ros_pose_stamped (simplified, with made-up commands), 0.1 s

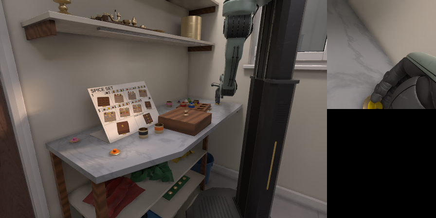R -33 -683 26, 0 0 -100, -9 -100 0, 10, tips 19 39 149, 31 67 151, 8 69 150, -14 48 80. Base. Camera 383 941 402, 6 -96 -27, -100 -6 0
pose: {position: {x: -0.0333, y: -0.6825, z: 0.0263}, orientation: {x: 0.999, y: -0.047, z: 0.002, w: 0.002}}
gripper: {position: 0.0100}
thumb: {thumb_x: 0.0195, thumb_y: 0.0390, thumb_z: 0.1488}
index: {index_x: 0.0311, index_y: 0.0670, index_z: 0.1507}
middle: {middle_x: 0.0085, middle_y: 0.0692, middle_z: 0.1502}
ring: {ring_x: -0.0137, ring_y: 0.0482, ring_z: 0.0799}
base: {forward: 0.0000, left: 0.0000, turn_left: 0.000}

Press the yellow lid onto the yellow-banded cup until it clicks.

pose: {position: {x: -0.0333, y: -0.6819, z: 0.0273}, orientation: {x: 0.999, y: -0.047, z: 0.002, w: 0.001}}
gripper: {position: 0.0059}
thumb: {thumb_x: 0.0195, thumb_y: 0.0435, thumb_z: 0.1473}
index: {index_x: 0.0301, index_y: 0.0649, index_z: 0.1492}
middle: {middle_x: 0.0084, middle_y: 0.0682, middle_z: 0.1487}
ring: {ring_x: -0.0137, ring_y: 0.0483, ring_z: 0.0792}
base: {forward: 0.0001, left: 0.0000, turn_left: 0.000}
